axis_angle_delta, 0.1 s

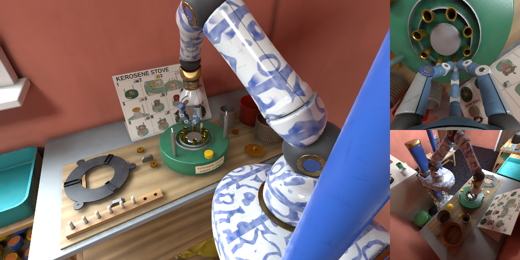R 524 33 908, 0 0 -100, 98 18 0, 5, tips 0 -10 146, 10 5 146, -9 5 146. Base. Camera -107 336 1366, 73 -36 -58, -46 -89 -3

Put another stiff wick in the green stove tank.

position: 0.0 0.0 -0.3; rotation: 0.28 -0.96 0.01 0.1; gripper: 0.0; thumb: 0.0 1.0 -0.5; index: -1.2 -0.8 -0.7; middle: 1.3 -0.7 -0.8
base: 0.0 0.0 0.0
